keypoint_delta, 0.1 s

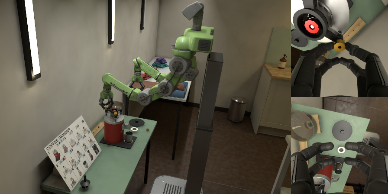R -24 791 1934, 0 100 0, 100 0 -5, 20, tips 19 -18 131, 18 18 130, -18 18 130, -18 -18 130. L -246 817 1667, -9 96 26, -94 0 -34, 18, tips 19 17 147, 18 -17 147, -18 -5 142, -18 6 143. Base. Camera 1811, 3 40 92, 100 -7 0

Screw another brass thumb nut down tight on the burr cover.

R500500500505500499496500500t500500500i500500500m500500500r500500500 L491499499548501518522501484t500488495i500518492m500506498r500494497 B500500500
